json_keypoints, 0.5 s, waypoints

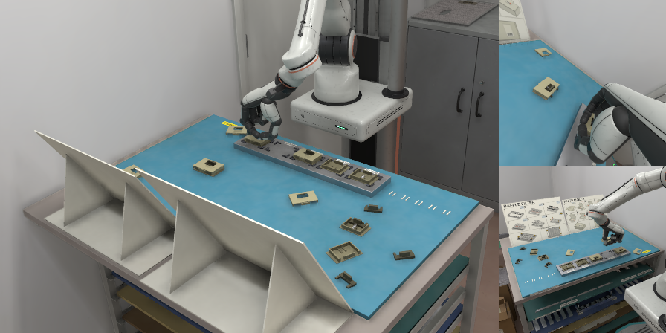R 507 46 69, 2 -1 -100, 2 -100 1, 0, tips 24 54 154, 26 75 156, 10 63 92, -14 60 82, -31 58 74. Base. Camera 1700 1137 904, -63 -60 -50, -66 75 -7
{"arm": {"points": [504.7, 47.4, 188.9, 506.7, 55.8, 68.7, 507.1, 35.8, 69.0], "thumb": [24.3, 54.3, 154.4], "index": [26.4, 75.5, 156.5], "middle": [9.5, 63.1, 91.5], "ring": [-14.1, 60.0, 81.9], "little": [-30.7, 58.3, 74.4]}, "base": [0.0, 0.0, 0.000]}

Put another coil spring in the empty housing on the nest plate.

{"arm": {"points": [470.6, 202.9, 182.3, 471.1, 213.8, 62.4, 471.3, 193.8, 62.2], "thumb": [24.8, 57.5, 153.2], "index": [27.5, 72.1, 155.0], "middle": [9.5, 62.6, 91.4], "ring": [-14.4, 60.1, 81.9], "little": [-30.0, 58.2, 74.8]}, "base": [-0.2, 0.0, 0.000]}
